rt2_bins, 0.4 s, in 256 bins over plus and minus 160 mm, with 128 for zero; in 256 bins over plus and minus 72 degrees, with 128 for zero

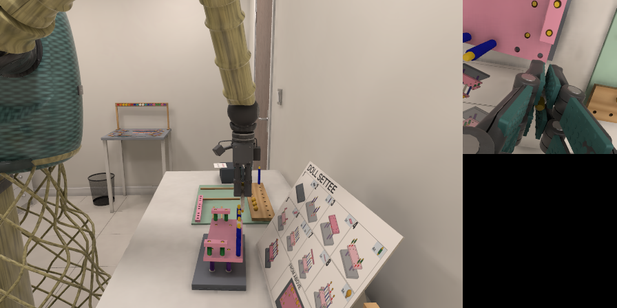R 654 -254 175, 0 0 -100, 31 95 1, 4. Base. Camera 412 -1042 493, 25 94 -25, 97 -25 0

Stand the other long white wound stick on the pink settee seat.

0 114 105 111 128 128 130 252 128 128 128
